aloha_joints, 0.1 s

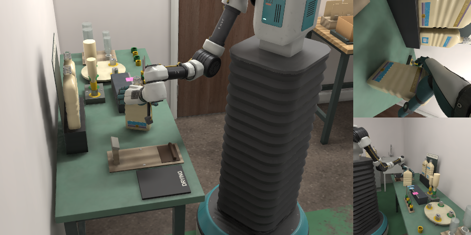R joints 22 7 83 125 107 -162, 416 -370 127, -65 -42 -63, 55 -83 -1, 96, tips 15 -29 113, 21 122 114, 4 122 116, -12 123 111, -29 119 91. Torso joints 428. Base. Camera 1414 731 987, -63 -56 -53, -67 74 1
[0.386, 0.128, 1.451, 2.181, 1.873, -2.822, 1.00, 0.015, -0.029, 0.113, 0.021, 0.122, 0.114, 0.004, 0.122, 0.116, -0.012, 0.123, 0.111, -0.029, 0.119, 0.091, 0.428, 0.000, 0.000, 0.000]

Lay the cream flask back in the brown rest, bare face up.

[0.439, 0.098, 1.425, 2.143, 1.886, -2.846, 1.00, 0.015, -0.028, 0.113, 0.021, 0.122, 0.114, 0.004, 0.122, 0.116, -0.012, 0.123, 0.111, -0.029, 0.119, 0.091, 0.428, 0.000, 0.000, 0.000]
